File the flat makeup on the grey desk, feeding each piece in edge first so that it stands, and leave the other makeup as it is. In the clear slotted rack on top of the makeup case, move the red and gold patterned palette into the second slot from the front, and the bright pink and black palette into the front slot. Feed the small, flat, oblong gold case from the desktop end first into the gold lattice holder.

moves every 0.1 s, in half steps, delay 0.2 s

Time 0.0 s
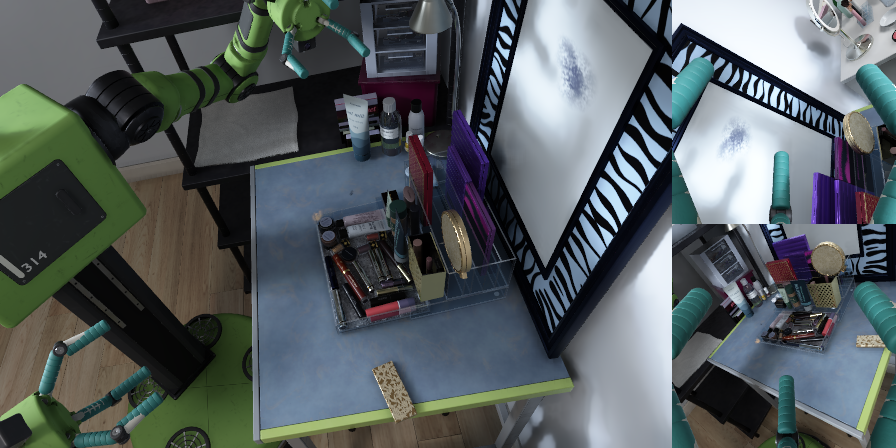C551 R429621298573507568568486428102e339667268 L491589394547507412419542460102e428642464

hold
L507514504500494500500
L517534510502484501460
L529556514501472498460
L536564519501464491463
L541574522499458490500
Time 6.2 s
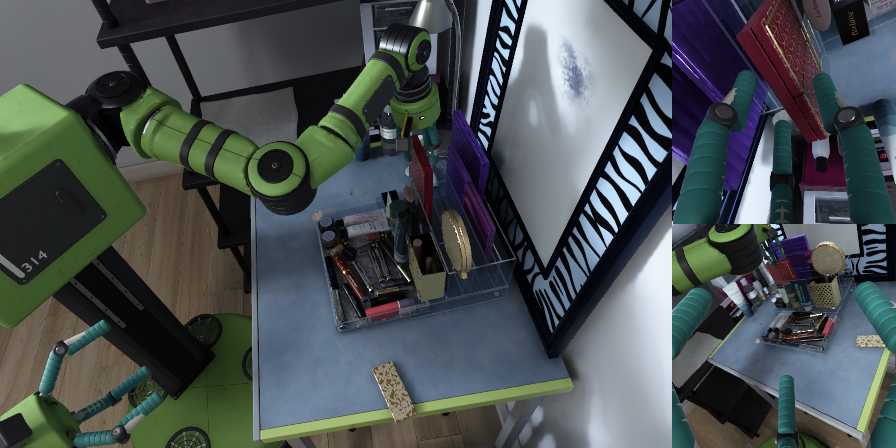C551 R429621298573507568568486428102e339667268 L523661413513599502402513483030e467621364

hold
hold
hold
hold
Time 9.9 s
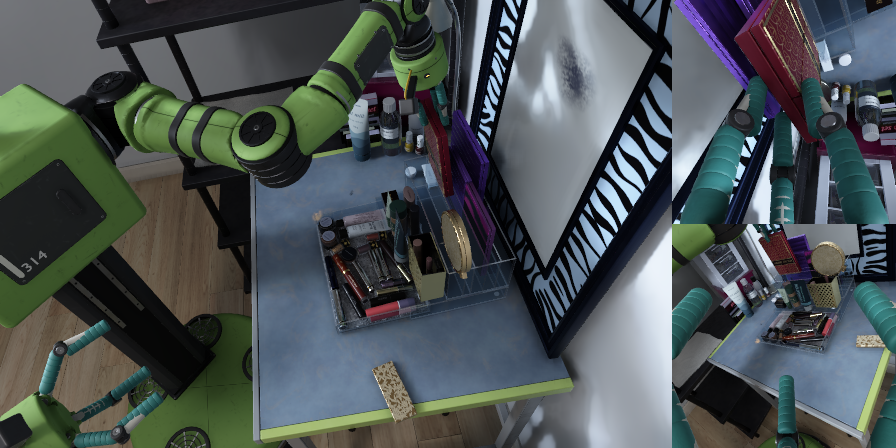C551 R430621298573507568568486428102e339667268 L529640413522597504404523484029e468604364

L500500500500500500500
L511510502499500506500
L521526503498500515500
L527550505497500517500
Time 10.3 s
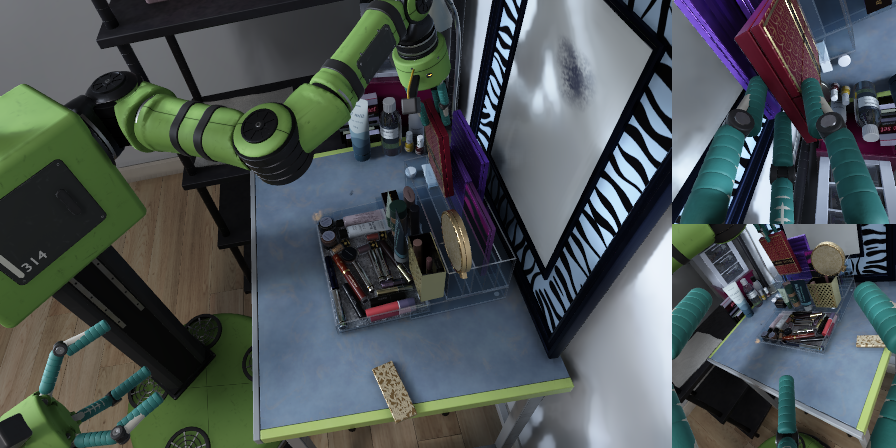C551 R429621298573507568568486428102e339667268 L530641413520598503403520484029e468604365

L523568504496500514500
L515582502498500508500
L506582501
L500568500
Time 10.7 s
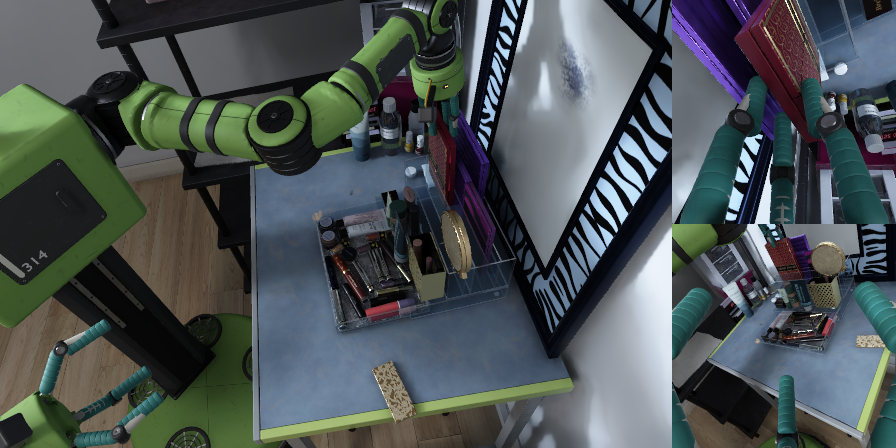C551 R430621298573507568568486428102e339667268 L533651414512599502402512483029e471608371

L500548500500500500500
L500526500
L500510500500500500510
L499502502500500500508
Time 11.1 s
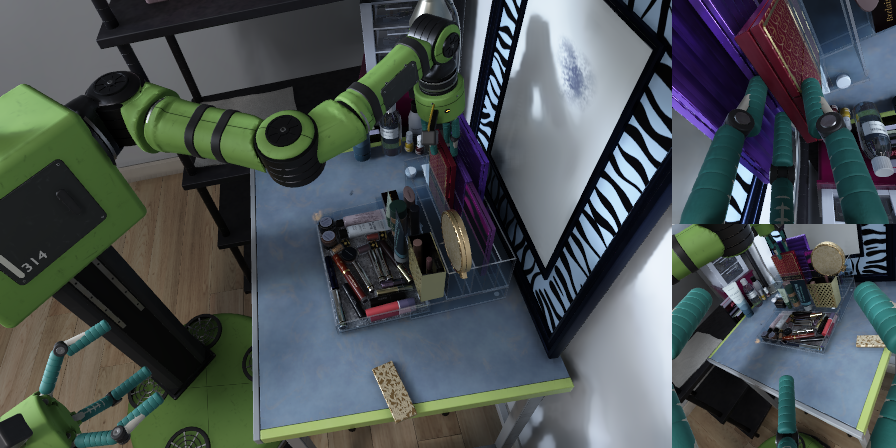C551 R430621298573507568568486428102e339667268 L534661414512599502402512483029e471614371

hold
L500502500
hold
hold
hold
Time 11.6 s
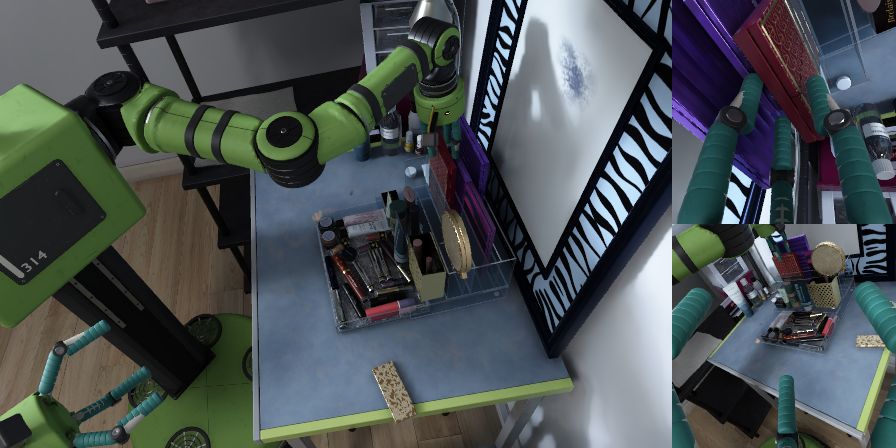C551 R429621298573507568568486428102e339667268 L534661414512599502402512483038e471614372

L499476497501500498500
L501454491501500494500e496472486
L505442464503500488500
L508450431503500483500
L513468403504500481500
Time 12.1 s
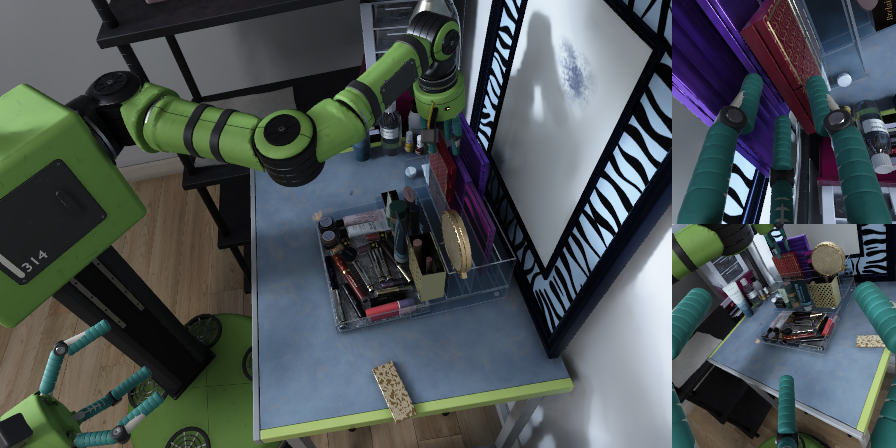C551 R429621298573507568568486428102e339667268 L534654411516599502403516484038e470611369

L517484387504498481507
L527498386504498481500
L536508391504498481500
L540514408502500485500
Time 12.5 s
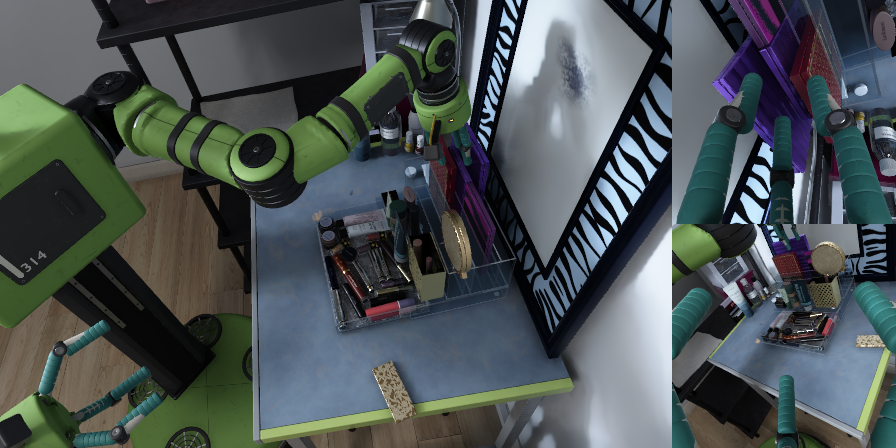C551 R429621298573507568568486428102e339667268 L537651395526597505405526483044e463611357

L541518427501500487500
L528514456
L517508480
L505502496
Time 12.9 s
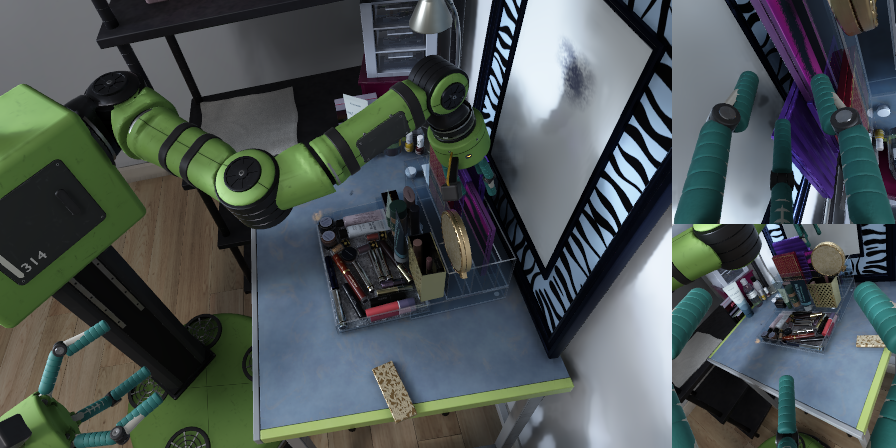C551 R429621298573507568568486428102e339667268 L543654381533594506407534483045e460614353

hold
hold
L500500500
hold
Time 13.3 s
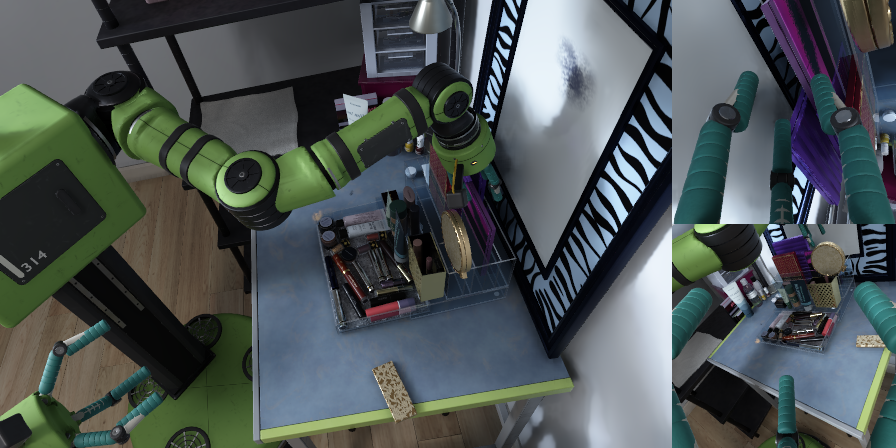C551 R429621298573507568568486428102e339667268 L544654380534594506408534483045e460614353

L500508500499500506500
L500524500498500515500
L502538501497500521500
L502548501496500523500
L499548502496500519500
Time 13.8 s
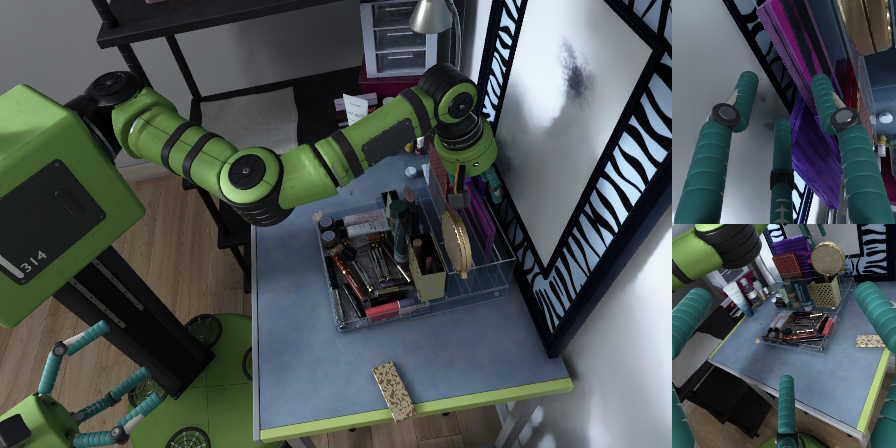C551 R429621298573507568568486428102e339667268 L544657380527596505405528483045e463614356

L494542499496500514500
L494530499
hold
hold
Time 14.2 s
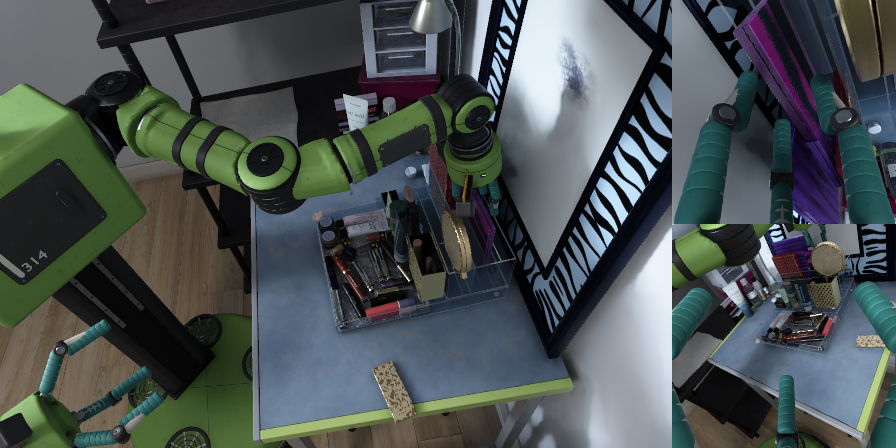C551 R430621298573507568568486428102e339667268 L544665380518598503403518482045e466616361

L500502500
L500502500500500500460
L500502500500500500460
L500500500500500500460
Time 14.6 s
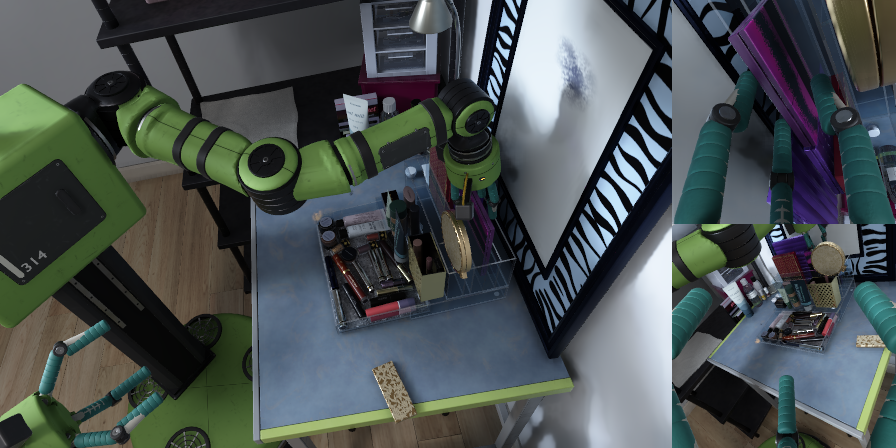C551 R429621298573507568568486428102e339667268 L543666380518598503403518482042e466616361

L500500500500500500476
hold
hold
hold
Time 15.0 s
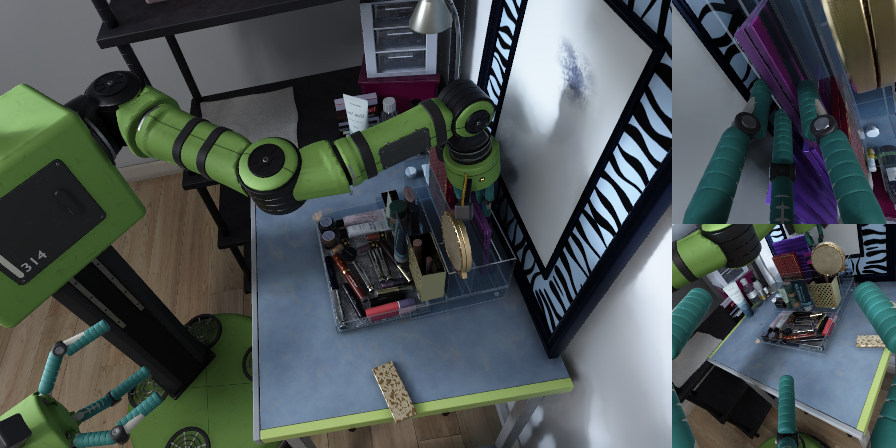C551 R429621298573507568568486428102e339667268 L543666380517598503403518483022e466616361

L495474497
L489444496e490470482
L481408493501500498500e487448474
L472386493
L471374494
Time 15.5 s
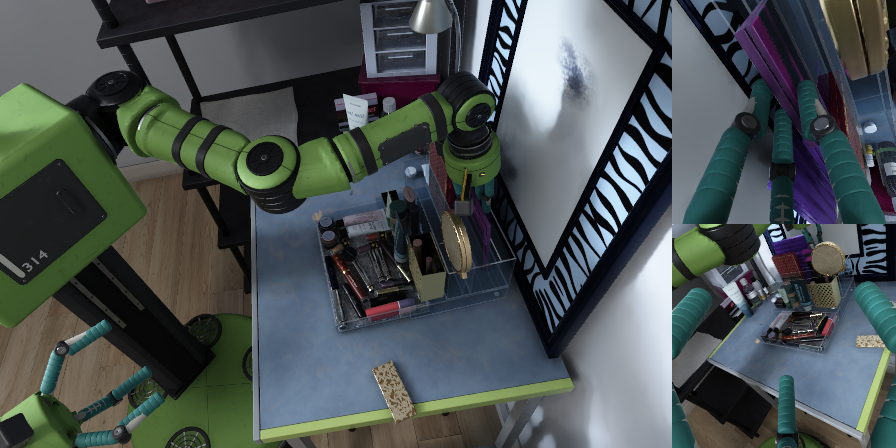C551 R430621298573507568568486428102e339667268 L542659380518598503403518483022e465612359

L479368497501500498500
L480372498501500498500
L474376501
L457394519
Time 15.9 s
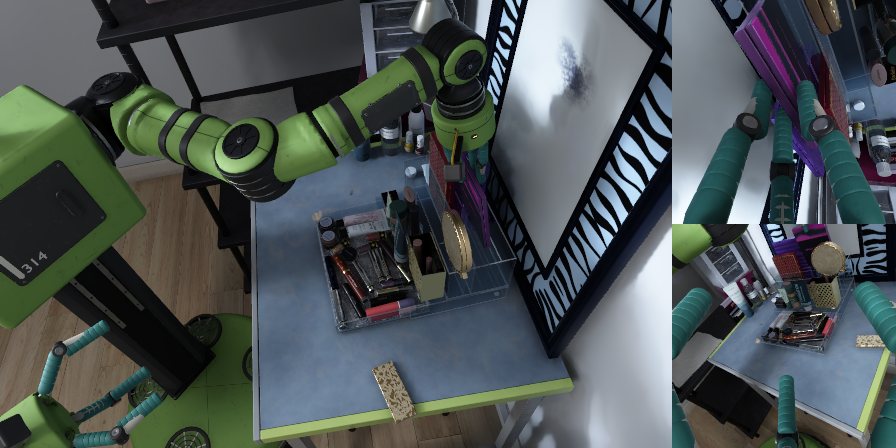C551 R430621298573507568568486428102e339667268 L538637379519598504403519483021e463601357

L441416542
L429454570499500502500e478468482
L428490583499500506500e482472487
L449544572498500511500e498496496
